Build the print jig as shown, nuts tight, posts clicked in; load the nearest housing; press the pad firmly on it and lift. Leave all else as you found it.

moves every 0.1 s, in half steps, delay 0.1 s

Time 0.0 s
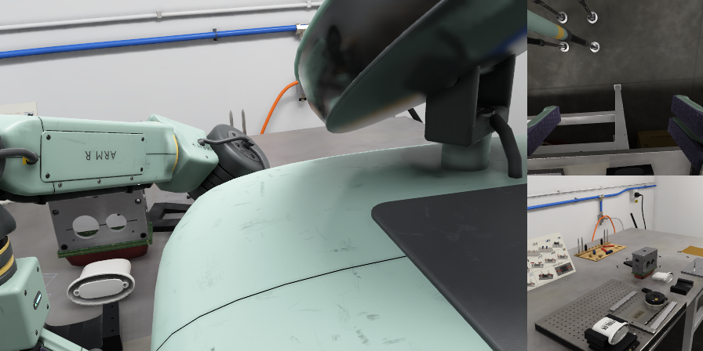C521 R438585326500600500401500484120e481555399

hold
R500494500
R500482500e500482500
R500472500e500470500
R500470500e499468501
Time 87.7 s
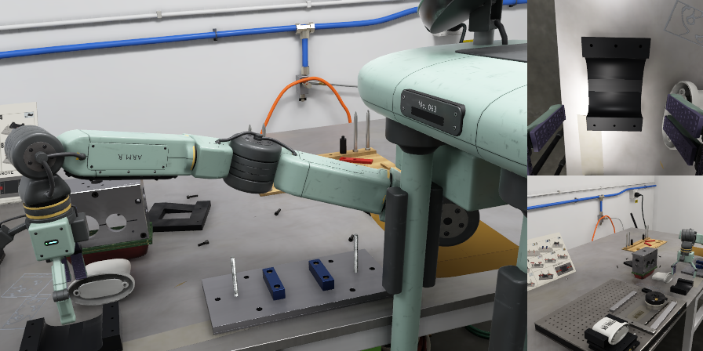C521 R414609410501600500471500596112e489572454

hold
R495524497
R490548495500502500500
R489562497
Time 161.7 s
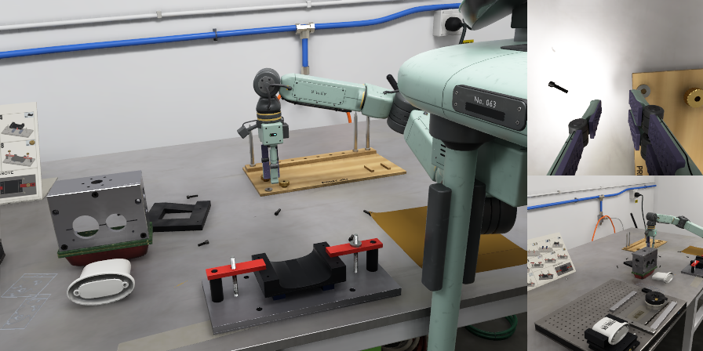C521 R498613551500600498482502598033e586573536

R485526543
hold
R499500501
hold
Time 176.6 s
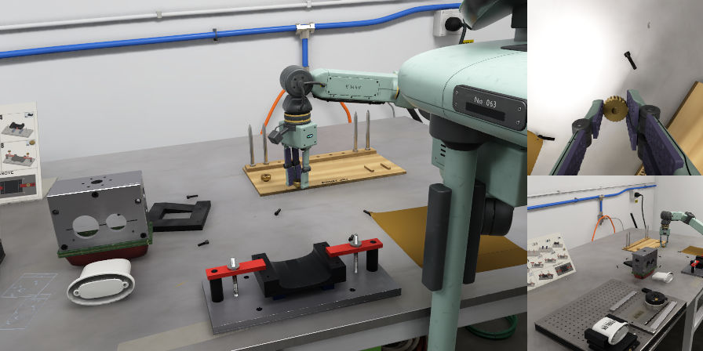C521 R516609524499600501435499576028e604566532

R527474380497436497500
R525474378496436498500
R524474377497436500500
R524474380499436499500
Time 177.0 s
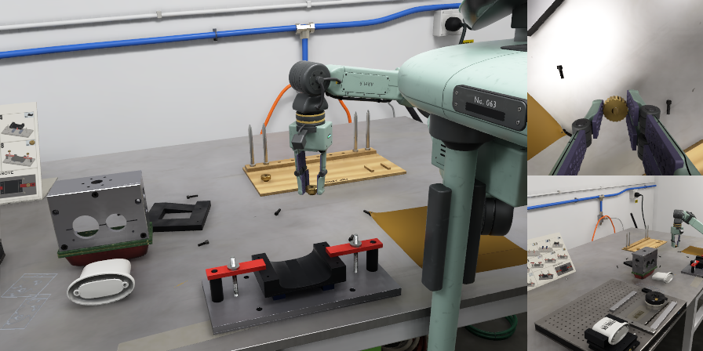C521 R521603499500600501409499540028e603565532

R525474378499434499500
R525474378499436499500
R525474378497438497500
R525474378497438497500
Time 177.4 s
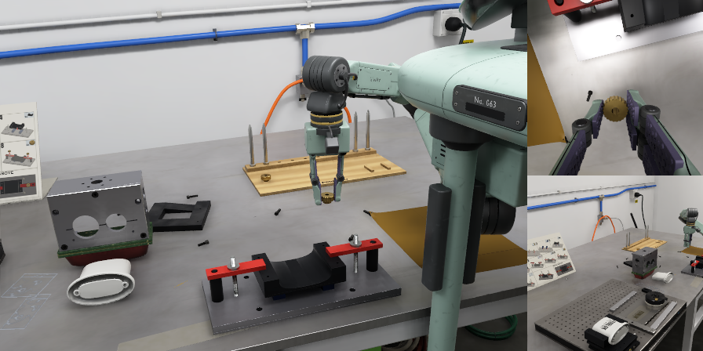C521 R527598474499600501400500495028e593562532

R525478381497438500500
R523492396497450500500
R519506416497464500500
R510508451497480497500
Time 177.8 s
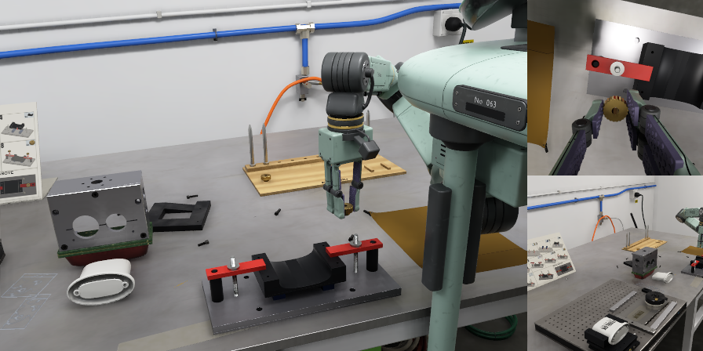C521 R532595451500600501409500458028e576556528

R504504480
R499500496497500500500
hold
R500498497
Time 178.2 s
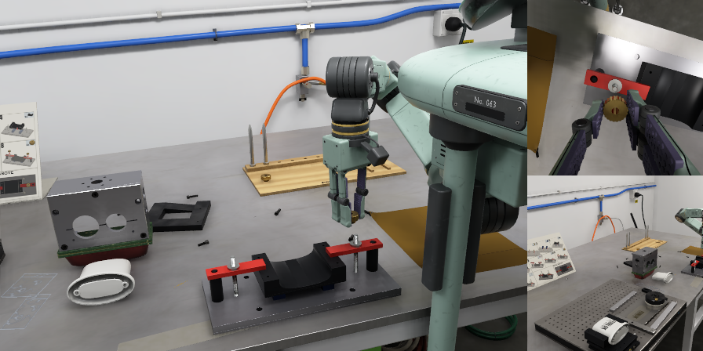C521 R532596447500600500412500453028e571555526

R508500488
R513506478
R511518482
R505528493e483518505
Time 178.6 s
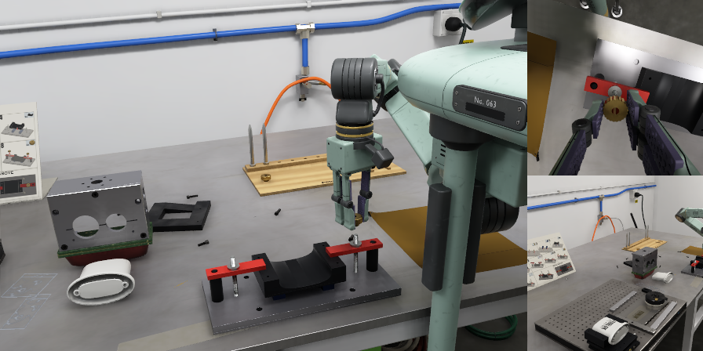C521 R534597444500600500412500453028e570554525

R500528500e474532510
R500524500e475530509
R500520500e486520505
R500520500
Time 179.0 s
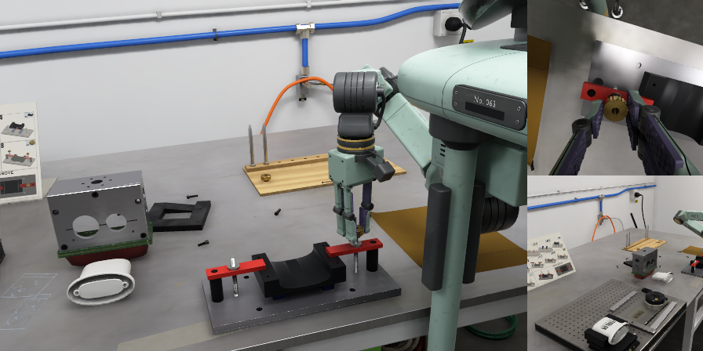C521 R534602444500600500412500453028e566558527

hold
R500504500
hold
hold
R499502499500544500500e513486496
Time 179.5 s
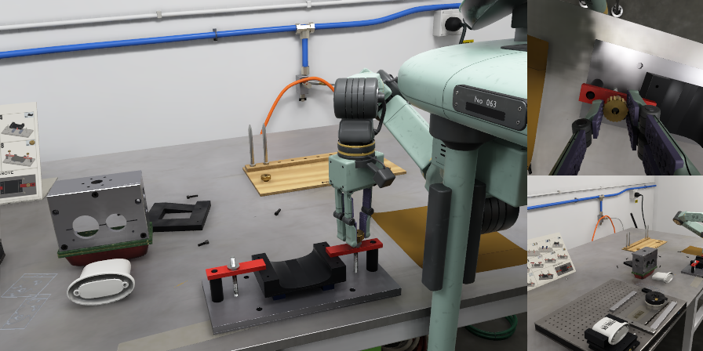C521 R534604444500600500412500453028e566560527

R499502499500588500500e513486496
R499502499500610500500e516484497
R499502499500612500500e509490498
R499502499500614500500e503496500
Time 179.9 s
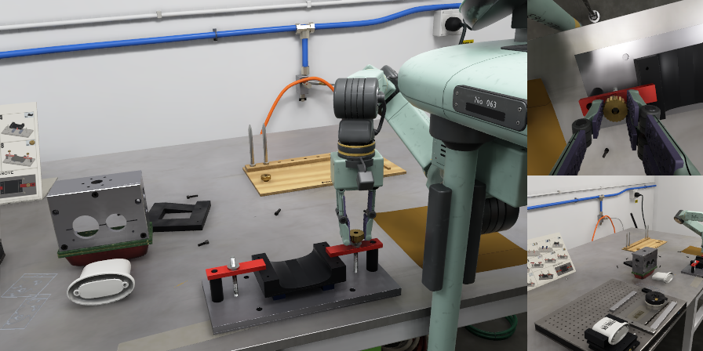C521 R535604444500600500400500510028e568557526

R497502500500614500500e499502501
R497502500500614500500e496504501
R497502500500614500500e496504501
R497502500500614500500e496504501
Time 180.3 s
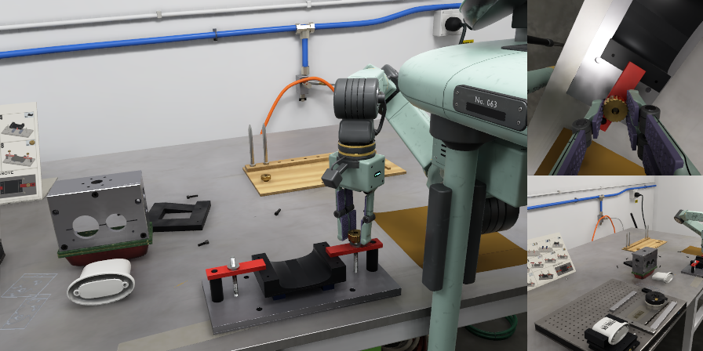C521 R535604444500600500439500579028e568557526

R497502500500614500500e499504501
R497502500500616500500e499504501
R499502501501612501500e503498500
R499502501501614501500e506494500
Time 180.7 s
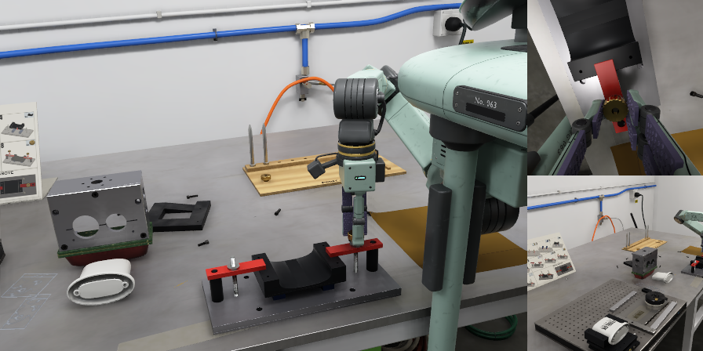C521 R535604443501600500514500599028e568558526

R499502501500614500500e504496499
R499502501500614500500e500500500
R499502501500614500500e500502500
R499502501500612500500e523478493
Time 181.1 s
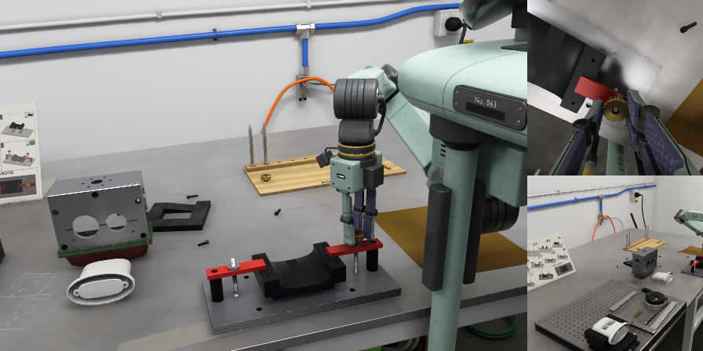C521 R535605443500600500581500558028e568557526

R499502501500606500500e548452484
R499502501501570501500
R500502503501526501500
hold
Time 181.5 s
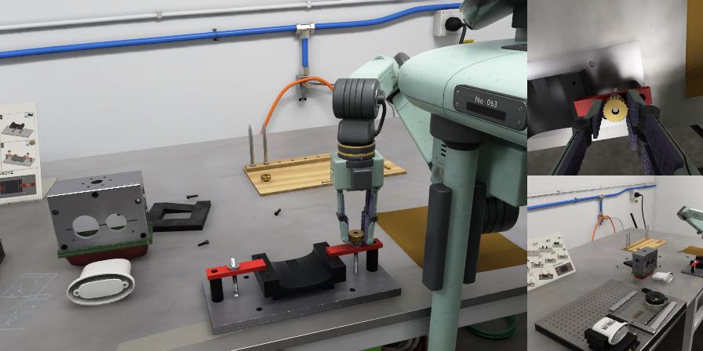C521 R534605443500600500600500502028e575550524

hold
R499502501500500500510
hold
hold
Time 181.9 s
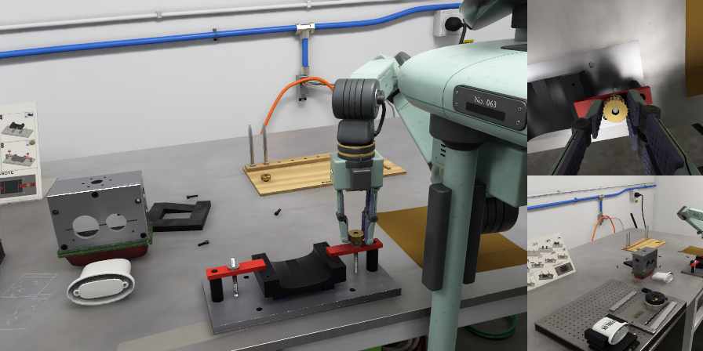C521 R534605444500600499600500502031e575550524

hold
R500498500501478501500
R500498500501434501500e454544514
R500498500500402500500
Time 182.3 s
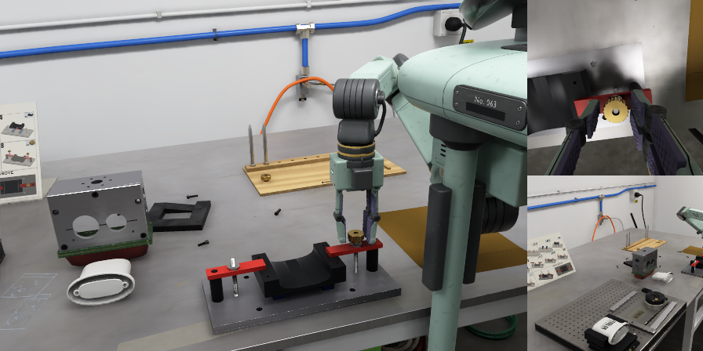C521 R534605444499600500599501513038e575551525

R499500499500392500500e423576513
R500500500501392499500
R500502500501392499500e453544502
R500502500500390500500e482516498
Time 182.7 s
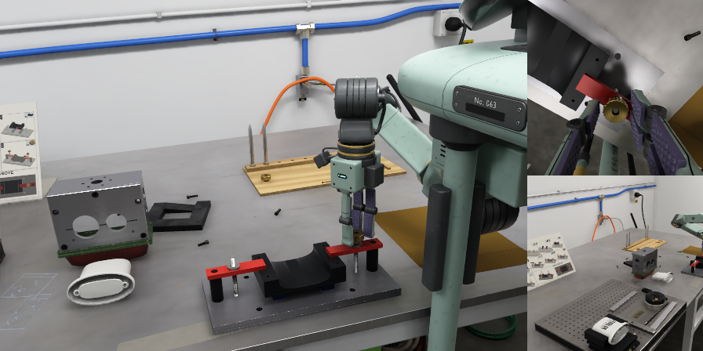C521 R534604444500600500561500579038e560566528

R501500499500392500500e494504500
R500500500500388500500e497502500
R500500500500390500500e501496499
R500500500500392500500e506494500
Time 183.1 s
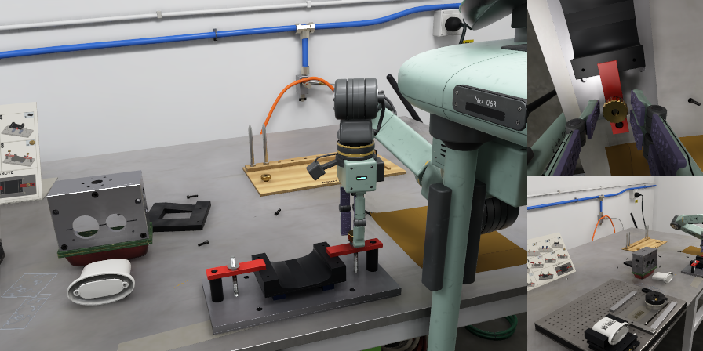C521 R534605444500600500486500599038e557568527

R500500500500390500500e506494500
R500500500500388500500e497502500
R500500500500390500500e496504501
R500500500500390500500e499502501
